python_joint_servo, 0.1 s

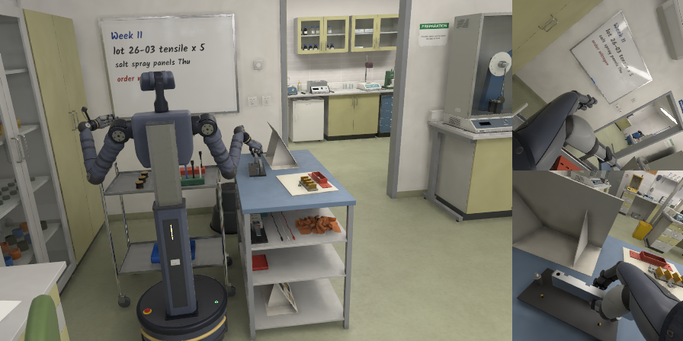R joints 13 18 26 110 -18 -99 66, 459 -543 971, 32 -2 -95, -9 -100 -1, 10, tips 14 33 124, 23 59 125, 6 58 126, -10 42 56, -22 41 51. L joints 16 32 32 118 85 -66 67, 509 326 1279, 36 -93 8, -93 -35 5, 96, tips 15 12 123, 21 -106 124, 4 -106 125, -13 -107 122, -28 -104 102. Torso joints 769. Base. Camera -1978 -177 1661, 94 -14 -31, -16 -99 -4
right.servo_j([0.232, 0.309, 0.460, 1.926, -0.308, -1.729, 1.154])
right.gripper.move(0.010)
right.move_thumb(0.014, 0.033, 0.124)
right.move_index(0.023, 0.059, 0.125)
right.move_middle(0.006, 0.058, 0.126)
right.move_ring(-0.010, 0.042, 0.056)
right.move_little(-0.022, 0.041, 0.051)
left.servo_j([0.274, 0.550, 0.565, 2.056, 1.476, -1.150, 1.172])
left.gripper.move(0.096)
left.move_thumb(0.015, 0.012, 0.123)
left.move_index(0.021, -0.106, 0.124)
left.move_middle(0.004, -0.106, 0.125)
left.move_ring(-0.013, -0.107, 0.122)
left.move_little(-0.028, -0.104, 0.102)
torso.move(0.769)
base.move(0.000, 0.000, 0.000)

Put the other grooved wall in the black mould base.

right.servo_j([0.287, 0.272, 0.385, 1.829, -0.375, -1.678, 1.226])
right.gripper.move(0.000)
right.move_thumb(0.017, 0.055, 0.115)
right.move_index(0.022, 0.048, 0.120)
right.move_middle(0.005, 0.046, 0.119)
right.move_ring(-0.011, 0.043, 0.056)
right.move_little(-0.021, 0.041, 0.051)
left.servo_j([0.272, 0.550, 0.570, 2.057, 1.481, -1.152, 1.170])
